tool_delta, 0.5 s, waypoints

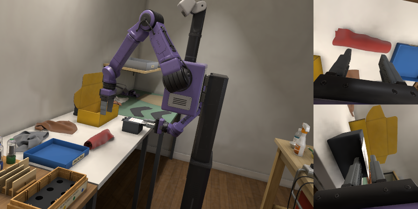R 4 480 1565, -97 0 23, 0 -100 0, 23. L -211 365 1284, 0 100 0, -26 0 -97, 65. Base. Camera 554, 4 22 98, 99 -17 0

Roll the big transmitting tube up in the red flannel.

R500500501500500500494 L500500500 B500500500
